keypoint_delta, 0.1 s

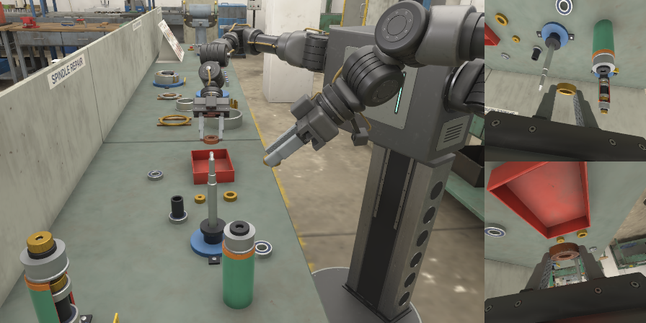R -85 413 1005, 3 70 -71, 100 0 5, 45. L 61 274 587, -71 70 7, -10 0 -100, 30. Base. Camera 1353, 1 44 90, 100 -2 0

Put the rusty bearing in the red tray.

R497532520511502503491502502 L500500500503500529497500469 B500500500
